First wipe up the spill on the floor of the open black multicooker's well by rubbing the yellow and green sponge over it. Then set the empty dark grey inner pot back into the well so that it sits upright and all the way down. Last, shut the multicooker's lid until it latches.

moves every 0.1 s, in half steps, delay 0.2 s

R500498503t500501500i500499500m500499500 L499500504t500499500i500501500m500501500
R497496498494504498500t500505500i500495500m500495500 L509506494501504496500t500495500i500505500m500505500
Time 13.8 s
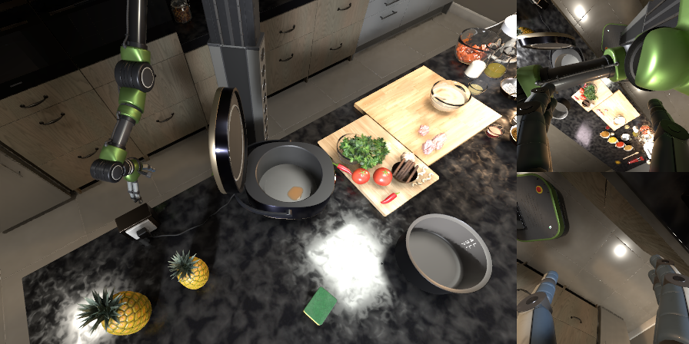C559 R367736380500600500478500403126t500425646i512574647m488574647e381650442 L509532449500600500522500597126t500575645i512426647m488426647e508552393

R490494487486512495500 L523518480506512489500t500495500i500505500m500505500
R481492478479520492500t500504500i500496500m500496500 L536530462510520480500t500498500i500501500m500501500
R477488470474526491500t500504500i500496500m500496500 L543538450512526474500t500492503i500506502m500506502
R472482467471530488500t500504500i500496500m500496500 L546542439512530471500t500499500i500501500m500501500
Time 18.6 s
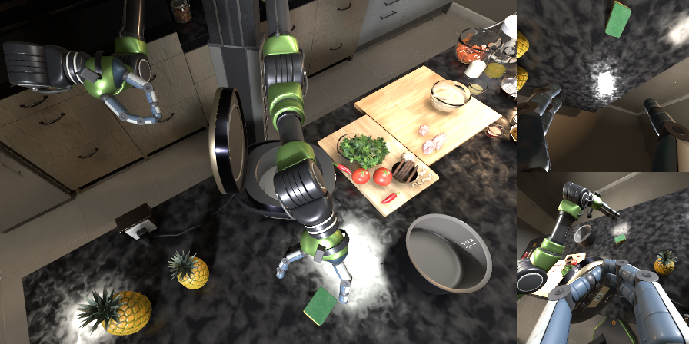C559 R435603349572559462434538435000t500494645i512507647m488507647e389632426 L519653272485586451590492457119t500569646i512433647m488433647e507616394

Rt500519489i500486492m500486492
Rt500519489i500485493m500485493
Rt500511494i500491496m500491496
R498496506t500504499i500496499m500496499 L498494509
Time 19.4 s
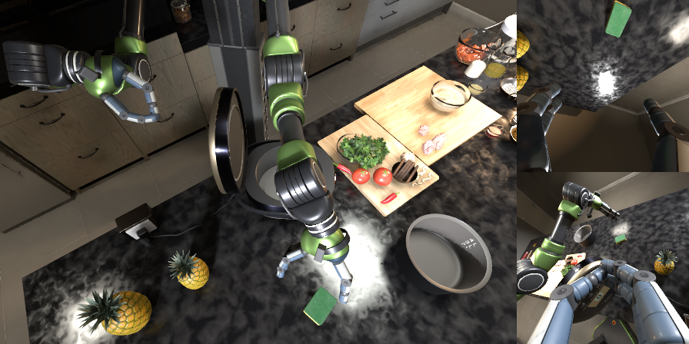C559 R435603350572559462434538435000t500497644i512505646m488505646e389632427 L519653272485586451590492457119t500569646i512433647m488433647e508617394

hold
Rm500499500 L498498506
R498504503i500499500 L498502506
R498512503t500501500e498508496 L498510506e498504496
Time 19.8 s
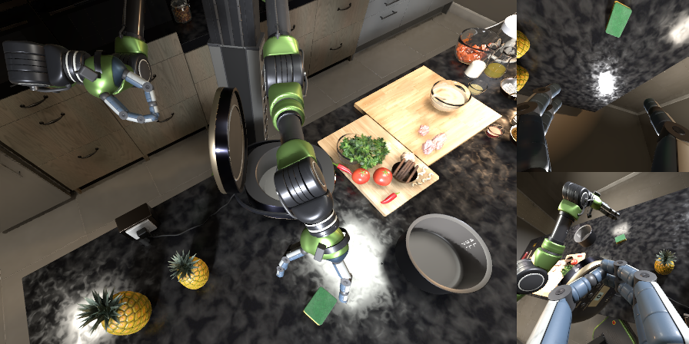C559 R435603350572559462434538435000t500497644i512505646m488505646e389632427 L519653272485586451590492457119t500569646i512433647m488433647e507617394

R496524505e498520496 L498522506e498516496
R496534505e498534496 L498534506e498528496
R498544503e500540497 L499542504e498534496
R498554503e500548500 L499554504e498538496
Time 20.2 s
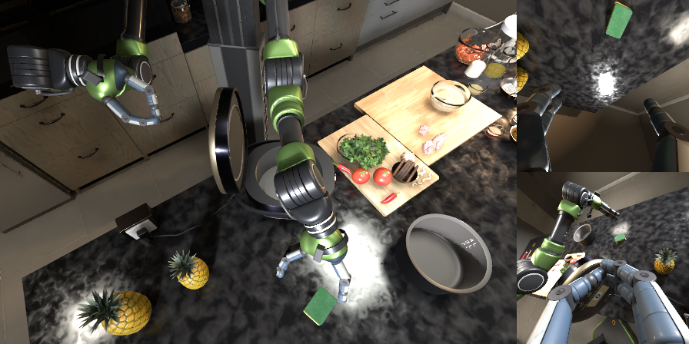C559 R435607350572559462434538435000t500497644i512505646m488505646e389636427 L518657273485586451590492457119t500569646i512433647m488433647e507621394

R499558504e499550502 L499556504e498540496
R499556504e500550500 L498554506e498540496
R499550504e498546499 L498548506e498540496
R498546503e498544496 L498544506e498538496
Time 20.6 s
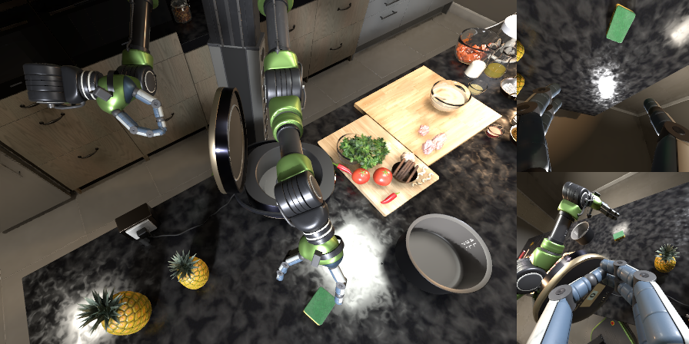C559 R435616350572559462434538435000t500497644i512505646m488505646e389643427 L519666272485586451590492457119t500569646i512433647m488433647e507627394

R498546503e498544496 L498544506e498538496
R498548503e500544497 L498546503e498538496
R498550503e498548499 L498548503e498540496
R499552504e500548497 L499550504e498542496
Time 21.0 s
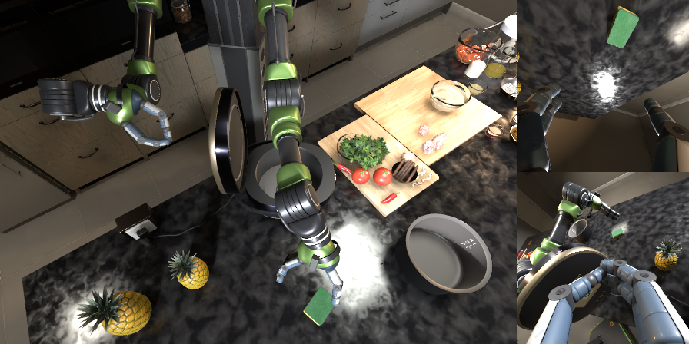C559 R435626350572559462434538435000t500497644i512505646m488505646e389654427 L519676273485586451590492457119t500569646i512433647m488433647e507639394

R499548504e500546497 L498546506e498542496
R499548504e500546497 L498546506e500542497
R498548503e500546497 L498548506e498542496
R496550505e498548499 L498550506e498542496
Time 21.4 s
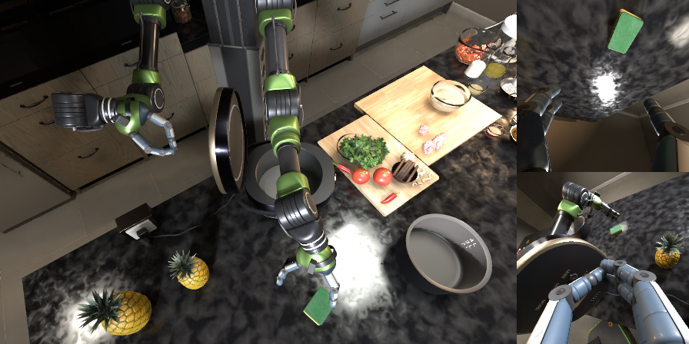C559 R435636350572559462434538435000t500497644i512505646m488505646e389664427 L519685272485586451590492457119t500569646i512433647m488433647e507648394

R498548503e500546497 L499546504e498540496
R498550503e498548499 L499548504e498540496
R498548503e500546497 L499546504e498540496
R499550504e498546499 L498548506e498542496
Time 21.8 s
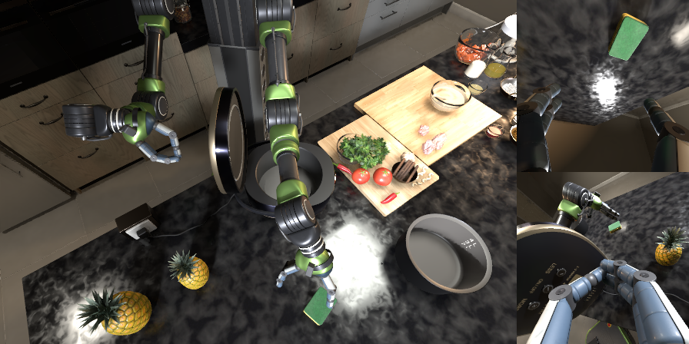C559 R435645350572559462434538435000t500497644i512505646m488505646e389673427 L519695272485586451590492457119t500569646i512433647m488433647e507657394

R499546504e500544497 L498544506e498540496
R499546504e500544497 L498546506e498540496
R498546503e498544496 L499544504e498538496
R498546503e498546496 L499544504e498540496
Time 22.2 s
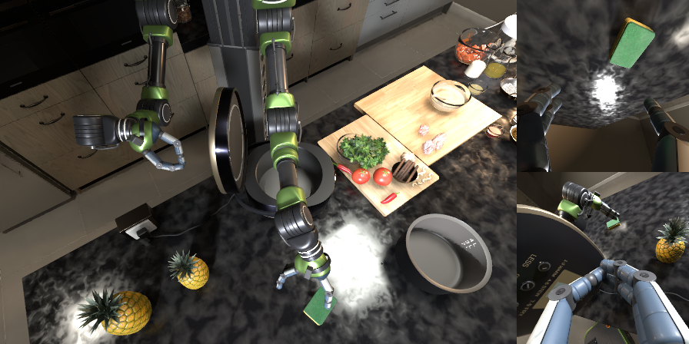C559 R435653350572559462434538435000t500497644i512505646m488505646e389680427 L519702273485586451590492457119t500569646i512433647m488433647e507664394

R498542503e498544496 L499540504e499540494
R498534503e498538493 L499534504e498536496
R498524503e499526494 L498522503e497522498
hold
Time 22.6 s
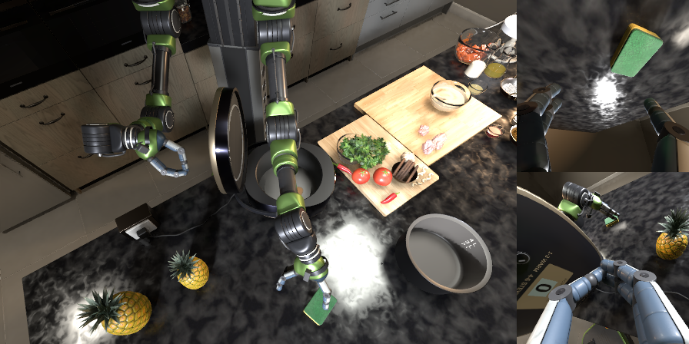C559 R435662350572559462434538435000t500497644i512505646m488505646e389690427 L519712273485586451590492457119t500569646i512433647m488433647e507675394

L498500506
R499500504
hold
L499500504
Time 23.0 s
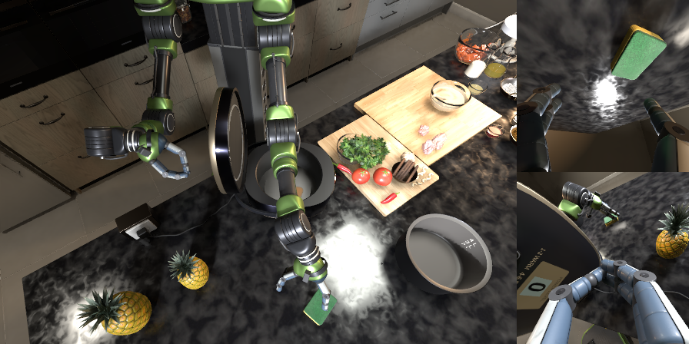C559 R435663350572559462434538435000t500497644i512505646m488505646e389692426 L518713273485586451590492457119t500569646i512433647m488433647e507677394

hold
L499500504
L498518506
L500542507
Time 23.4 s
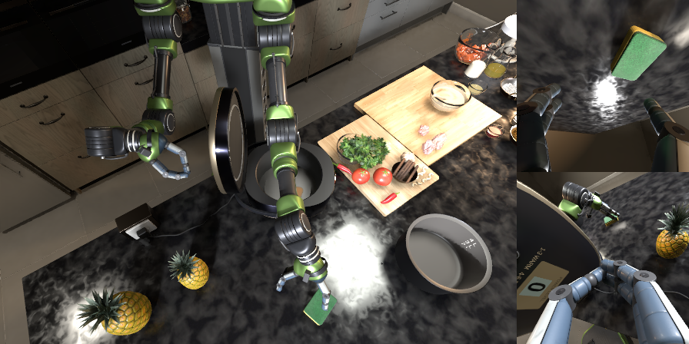C559 R435664350572559462434538435000t500497644i512505646m488505646e389692426 L519713273485586451590492457119t500569646i512433647m488433647e507677394

L502564507503500500500
L504570508
L502564507503498500500
L501558508
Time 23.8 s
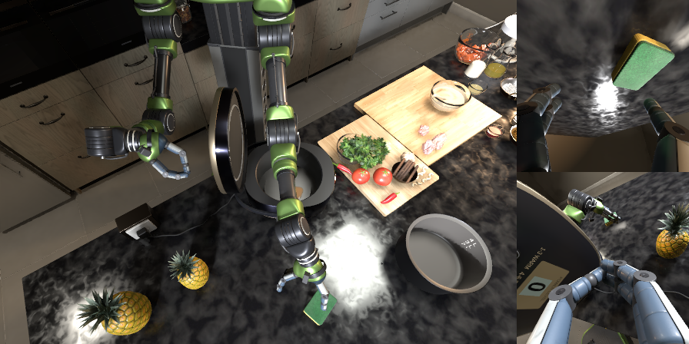C559 R435663350572559462434538435000t500497644i512505646m488505646e389692426 L519723273485586452590492457119t500569646i512433647m488433647e508677394

L498544506
L498532509
L496514512502500501500
L497504518507500500500
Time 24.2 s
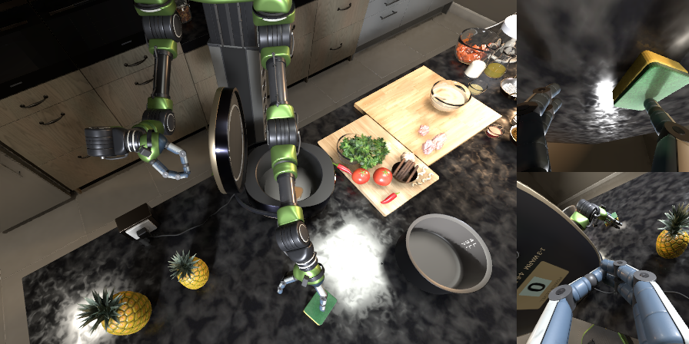C559 R435664350572559462434538435000t500497644i512505646m488505646e389692426 L519732273485587453590492458119t500569646i512433647m488433647e508676394

L495496526513500502500
L494492535520500503500
L492490544524500505500
L492488547526500505500t500498501
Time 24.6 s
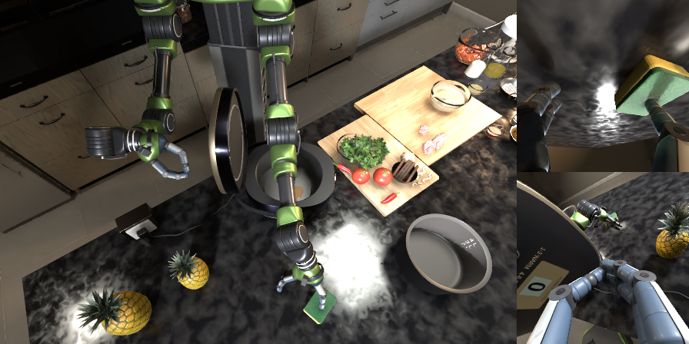C559 R435664350572559462434538435000t500497644i512505646m488505646e389692426 L519733276485590458590496457121t500571645i512433647m488433647e508675393

L492488544526500505500
L494488538524500505500t500497501
L494492531519500504500
L495492526513500502500t500497501
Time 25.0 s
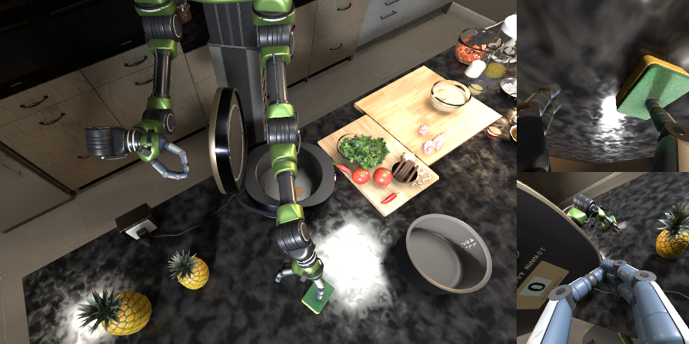C559 R435664350572559462434538435000t500497644i512505646m488505646e389692426 L518731283483595473590504457121t500570645i512433647m488433647e508672392

L497482520509500502500
L499466514
L519460504497504498500t500497500
L542468497489510492500t500499500
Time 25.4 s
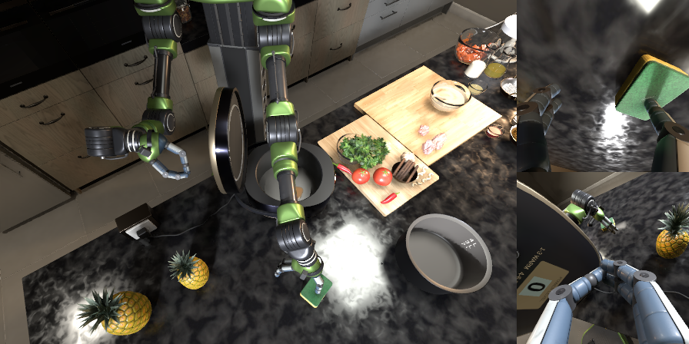C559 R435664350572559462434538435000t500497644i512505646m488505646e389692426 L518729285482596479590507457119t500568646i512433647m488433647e508671392

L563486492484514488500t500501500
L568500489482516487500t500502500
L563506490484516488500
L550504493486514489500
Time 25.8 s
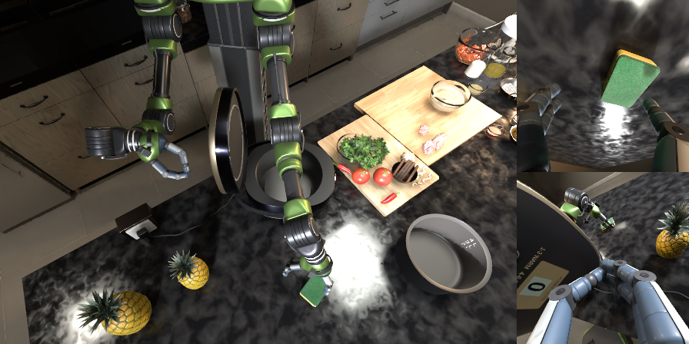C559 R435663350572559462434538435000t500497644i512505646m488505646e389692426 L527726283486595473587499450119t500568646i512433647m488433647e512676394

L531502498490508493500
hold
hold
hold
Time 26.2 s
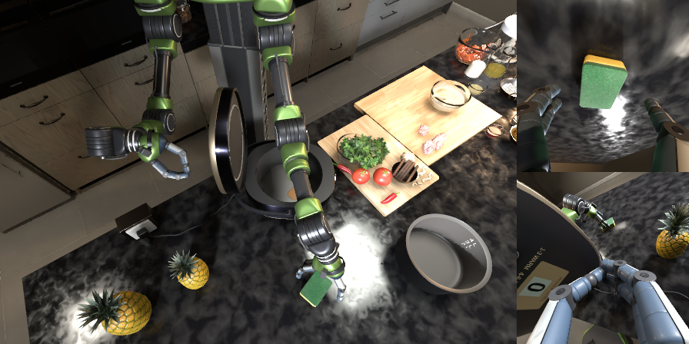C559 R435664350572559462434538435000t500497644i512505646m488505646e389692426 L534727281488594467583491445119t500569646i512433647m488433647e515679396

L496520505498502499500t500498500i500502500m500502500
L495542506498504499500t500490500i500510500m500510500
L496554509t500489500i500511500m500511500
L496544509499504502500t500490500i500511500m500511500
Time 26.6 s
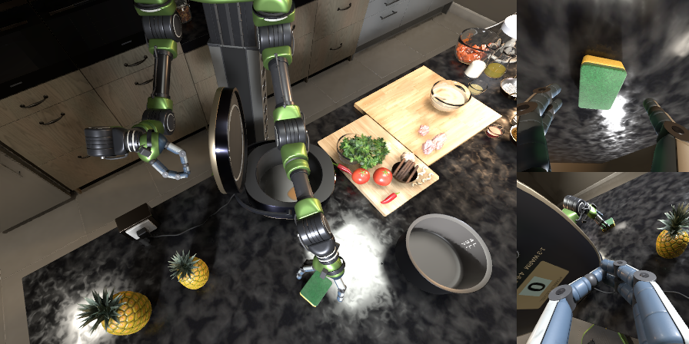C559 R435664350572559462434538435000t500497644i512505646m488505646e389692426 L534729281488594467583491445116t500567646i512434647m488434647e515679396

L497526508t500498500i500502500m500502500
Lt500489501i500509501m500509501
Lt500499500i500501500m500501500
Lt500490500i500510500m500509500
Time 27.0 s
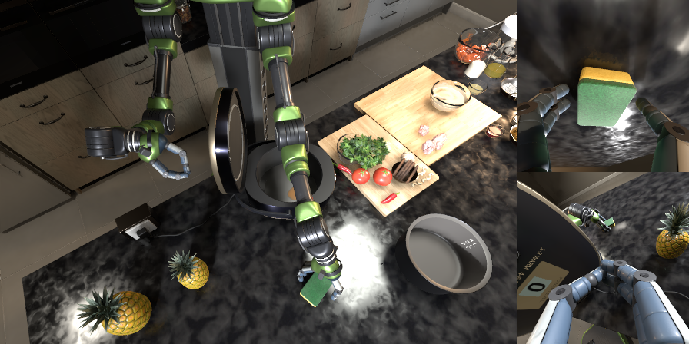C559 R435663350572559462434538435000t500497644i512505646m488505646e389692426 L534736282487593467582491443095t500557646i512445647m488445647e515681397

Lt500481498i500519500m500516499
L499502504t500480498m500516499
Lt500477496i500524498m500520498
Lt500475493i500527495m500524495
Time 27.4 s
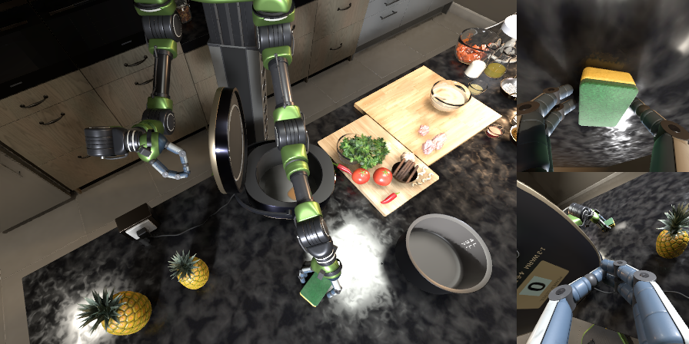C559 R435664350572559462434538435000t500497644i512505646m488505646e389692426 L533736282486593467582492443062t500538645i512457647m488460647e515681396

Lt500476493i500525495m500524495
R498498503 Lt500479493i500522495m500522495
Lt500482494i500519496m500519496
Lt500486496i500515497m500515497
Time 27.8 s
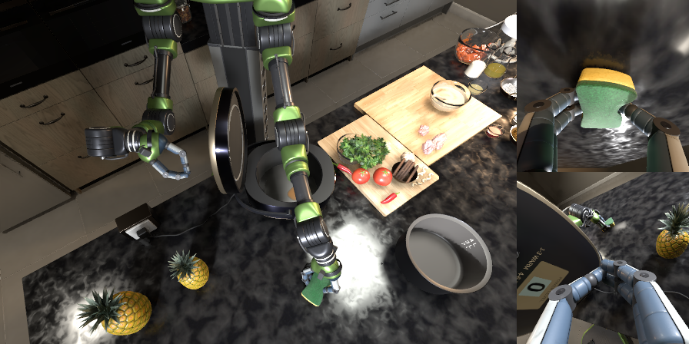C559 R435664350572559462434538435000t500497644i512505646m488505646e389692426 L534737282487593467582491443028t500521642i512476644m488476645e515681397

Lt500492499i500510499m500510499
Lt500498501i500504500m500504500
Lt500503503i500500501m500500501
hold
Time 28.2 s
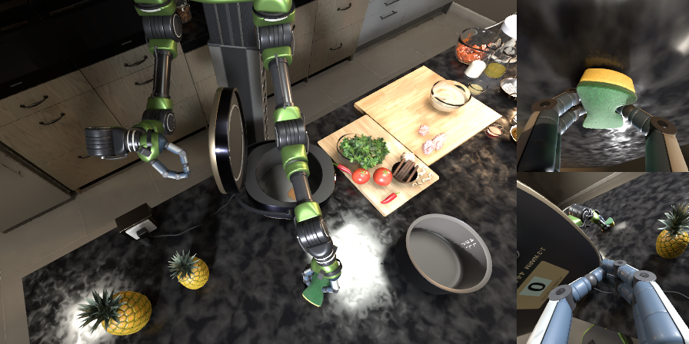C559 R435663350572559462434538435000t500497644i512505646m488505646e389692426 L534736282487593467582491443025t500521643i512479645m488478646e515682397

Lt500498500
hold
Lt500496499m500504499
R498492503 L499492504i500502499
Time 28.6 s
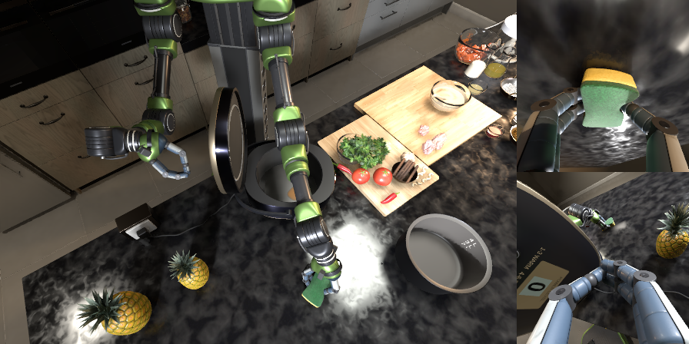C559 R435664350572559462434538435000t500497644i512505646m488505646e389692426 L534736282487593467582491443037t500529646i512476647m488474647e515681397

R498482503e500482497 L499482504t500496499i500502500m500504499e498476496
R498470503e498468499 L499468504m500504499e498462496
R499458504e498454499 L498454506m500504499e498448496
R499448504e500446497 L498444506i500504499m500504499e498442496
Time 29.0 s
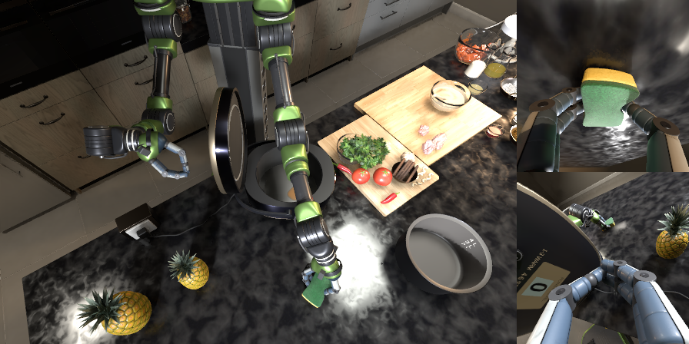C559 R435662350572559462434538435000t500497644i512505646m488505646e389691426 L534735282487593467582491443040t500530646i512473647m488473647e515681397

R499436504e499440494 L498434506e498442496
R498440503e499442494 L498438506t500495499e498442496
R498444503e498444496 L498444506e498442496
R498450503e498448499 L498448506e498440496
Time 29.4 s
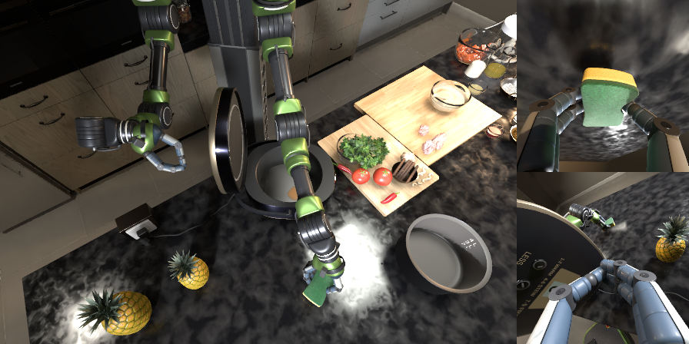C559 R435652350572559462434538435000t500497644i512505646m488505646e389683426 L534725282487593467582491443041t500531646i512473647m488473647e515673397

R498450503e498446499 L496446505e499440494
R498448503e500446497 L498446506i500505499e499440494
R498446503e500446497 L498446506t500494499m500505499e499440494
R499448504e500446497 L498448506e499440494
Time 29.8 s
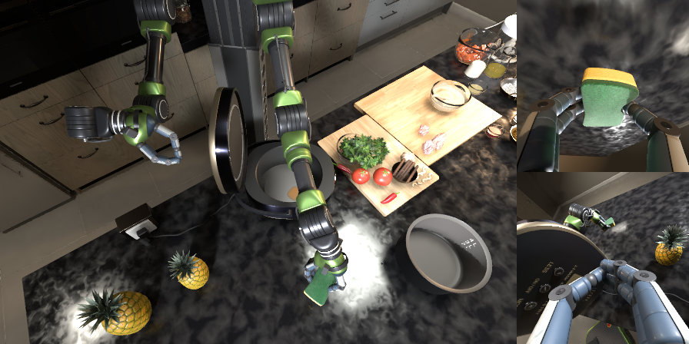C559 R435643350572559462434538435000t500497644i512505646m488505646e389674426 L534716282487593467582491443041t500531646i512473647m488473647e515664397

R499450504e498448499 L499446504i500506499e499440494
R499452504e498450499 L499450504e499440494
R498452503e498448499 L498448506e499442494
R498450503e498448499 L498448506i500505499e498440496
